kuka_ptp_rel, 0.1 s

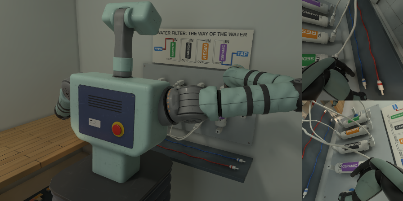R joints 65 91 -51 130 84 -63 27, 468 -262 1109, 38 -28 -88, 65 76 4, 27, tips 13 12 105, 13 67 105, 5 37 62. L joints 23 54 -26 117 57 -75 6, 482 272 909, 34 37 -86, -63 77 8, 27, tips 13 -12 104, 13 -66 105, 6 -37 62. Torso joints 290. Camera -618 -493 1433, 82 49 -28, 52 -86 1

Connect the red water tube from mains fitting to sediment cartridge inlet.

R: PTP_REL {A1 -2.80, A2 -1.16, A3 -1.23, A4 0.59, A5 -5.80, A6 -1.13, A7 5.22}
R: GRIP(27.4)
L: PTP_REL {A1 -0.52, A2 -1.43, A3 0.10, A4 -0.38, A5 -2.89, A6 -1.18, A7 2.55}
L: GRIP(26.9)
